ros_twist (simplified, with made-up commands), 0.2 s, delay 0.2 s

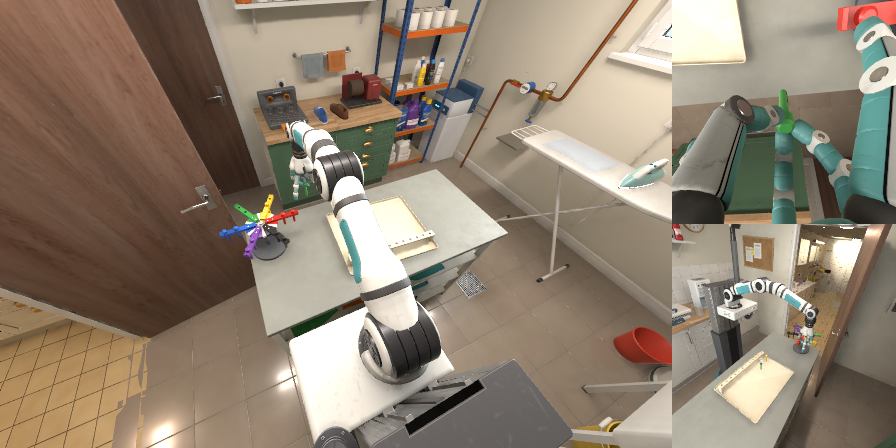R 783 -17 260, 0 -1 -100, 87 50 0, 11, tips 0 -12 144, 90 -29 145, 8 12 145, -8 11 145, -89 -29 145. Base. Camera 14 157 933, 58 -25 -78, -39 -92 0

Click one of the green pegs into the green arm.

twist: {linear: {x: 0.012, y: 0.055, z: 0.041}, angular: {x: 0.00, y: 0.00, z: 0.00}}
gripper: {position: 0.013}
thumb: {thumb_x: 0.000, thumb_y: 0.000, thumb_z: 0.000}
index: {index_x: 0.000, index_y: 0.000, index_z: 0.000}
middle: {middle_x: 0.000, middle_y: 0.000, middle_z: 0.000}
ring: {ring_x: 0.000, ring_y: 0.000, ring_z: 0.000}
little: {little_x: 0.000, little_y: 0.000, little_z: 0.000}
cmd_vel: {linear: {x: 0.000, y: 0.000}, angular: {z: 0.00}}
